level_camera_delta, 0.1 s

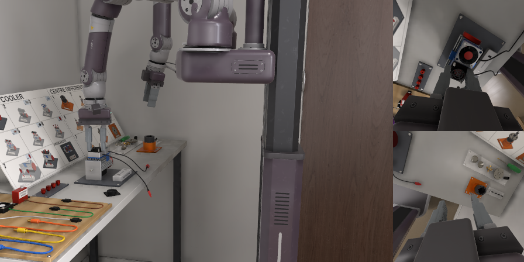R -177 174 1505, -22 96 15, -37 -22 90, 52. L -315 290 1235, 0 100 0, 99 0 11, 32. Base. Camera 1159, 0 19 98, 100 -1 0

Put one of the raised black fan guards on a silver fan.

R500500500 L500493499501499502504 B500500500
